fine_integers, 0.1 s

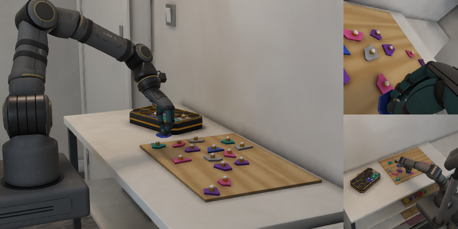R 439 91 87, 0 0 -100, 24 -97 0, 6, tips 13 30 105, 18 48 105, 4 50 106. Base. Camera -122 -1334 513, 37 90 -24, 92 -38 -1
43915,9059,8740,-31162,-3823,30,606,1273,2991,10484,1821,4751,10544,379,4962,10557,0,0,0

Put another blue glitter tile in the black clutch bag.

43916,8873,8751,-31142,-3820,27,0,1373,3591,10285,1704,4405,10396,312,4741,10490,1,1160,-1
